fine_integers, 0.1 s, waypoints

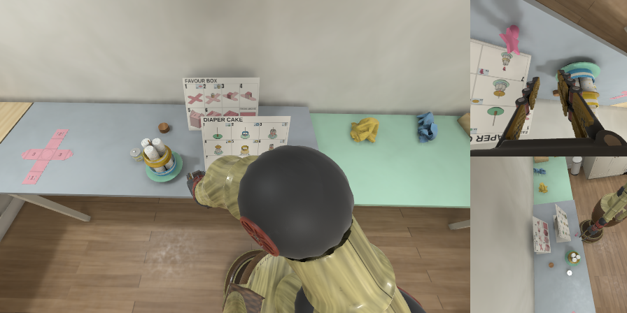R 330 500 1018, 44 48 -76, -73 68 0, 36. Base. Camera 38 220 1781, 50 17 -85, 33 -94 0
32956,50031,101778,-9826,22660,3660,3630,0,0,0

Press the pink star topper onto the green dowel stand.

34006,46484,100424,-11102,22301,4019,3629,-69,41,2
